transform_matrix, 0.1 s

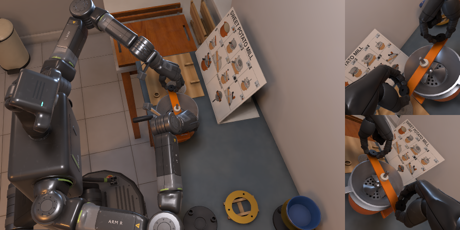R 467 27 153, 3 3 -100, 83 56 4, 21, tips 15 28 124, 23 65 125, 6 64 125, -10 40 60, -21 40 54. L 458 223 153, 3 0 -100, -93 36 -3, 21, tips 16 -29 124, 24 -65 125, 6 -66 125, -10 -40 59, -21 -40 53. Base. Camera 306 -509 1182, 11 50 -86, 98 -20 1
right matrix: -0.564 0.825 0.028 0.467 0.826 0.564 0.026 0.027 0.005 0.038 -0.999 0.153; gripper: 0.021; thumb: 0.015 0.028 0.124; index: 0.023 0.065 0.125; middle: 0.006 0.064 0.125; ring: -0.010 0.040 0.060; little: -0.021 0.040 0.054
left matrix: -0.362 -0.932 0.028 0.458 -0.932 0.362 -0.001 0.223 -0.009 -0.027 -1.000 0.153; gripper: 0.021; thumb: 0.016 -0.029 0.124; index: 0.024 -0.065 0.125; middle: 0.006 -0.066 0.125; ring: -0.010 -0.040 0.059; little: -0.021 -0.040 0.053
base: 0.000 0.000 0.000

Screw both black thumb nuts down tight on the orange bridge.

right matrix: -0.197 0.980 0.036 0.468 0.980 0.196 0.012 0.028 0.004 0.037 -0.999 0.154; gripper: 0.007; thumb: 0.017 0.041 0.120; index: 0.023 0.061 0.124; middle: 0.006 0.058 0.122; ring: -0.010 0.041 0.057; little: -0.021 0.041 0.052
left matrix: -0.697 -0.716 0.019 0.460 -0.717 0.697 -0.020 0.225 0.001 -0.027 -1.000 0.153; gripper: 0.007; thumb: 0.015 -0.041 0.121; index: 0.023 -0.060 0.124; middle: 0.006 -0.060 0.123; ring: -0.010 -0.041 0.057; little: -0.021 -0.041 0.051
